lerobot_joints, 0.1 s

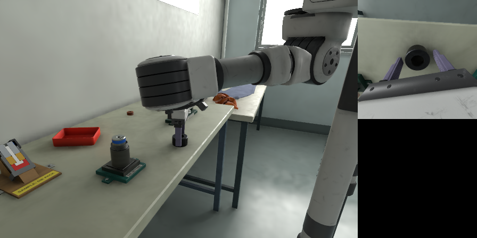R joints -75 85 101 129 100 85 -92, 600 64 26, -1 0 -100, -61 80 1, 79. Torso joints 646. Base. Camera 74 587 356, 68 -66 -33, -70 -72 1
{"j1.pos": -74.8, "j2.pos": 85.4, "j3.pos": 101.1, "j4.pos": 128.7, "j5.pos": 100.1, "j6.pos": 84.6, "j7.pos": -92.2, "grip.pos": 72, "t1.pos": 646.4, "forward.pos": 0.0, "left.pos": 0.0, "turn_left.pos": 0.0}

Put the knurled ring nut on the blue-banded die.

{"j1.pos": -74.8, "j2.pos": 85.3, "j3.pos": 101.3, "j4.pos": 128.6, "j5.pos": 100.4, "j6.pos": 84.5, "j7.pos": -92.2, "grip.pos": 72, "t1.pos": 646.4, "forward.pos": 0.0, "left.pos": 0.0, "turn_left.pos": 0.0}
